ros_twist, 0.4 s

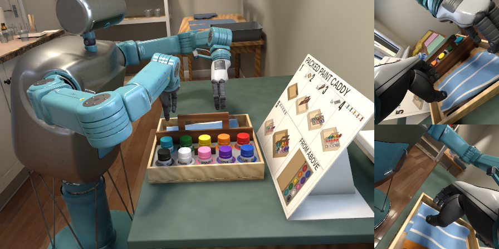R 394 -34 104, -8 8 -99, -5 100 8, 40, tips 15 20 124, 21 74 125, 4 75 125. L 552 9 120, 2 -9 -100, -14 99 -9, 40, tips 15 -20 124, 21 -74 126, 4 -75 125. Base. Camera 654 -983 518, -19 89 -42, 98 18 -7

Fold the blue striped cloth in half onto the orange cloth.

right_twist: {linear: {x: 0.015, y: 0.037, z: 0.100}, angular: {x: 0.01, y: -0.12, z: 0.06}}
right_gripper: {position: 0.055}
right_thumb: {thumb_x: 0.000, thumb_y: -0.014, thumb_z: 0.000}
right_index: {index_x: 0.000, index_y: 0.015, index_z: 0.000}
right_middle: {middle_x: 0.000, middle_y: 0.015, middle_z: 0.000}
left_twist: {linear: {x: 0.000, y: 0.000, z: 0.000}, angular: {x: 0.00, y: 0.00, z: 0.00}}
left_gripper: {position: 0.040}
left_thumb: {thumb_x: 0.000, thumb_y: 0.000, thumb_z: 0.000}
left_index: {index_x: 0.000, index_y: 0.000, index_z: 0.000}
left_middle: {middle_x: 0.000, middle_y: 0.000, middle_z: 0.000}
cmd_vel: {linear: {x: 0.000, y: 0.000}, angular: {z: 0.000}}
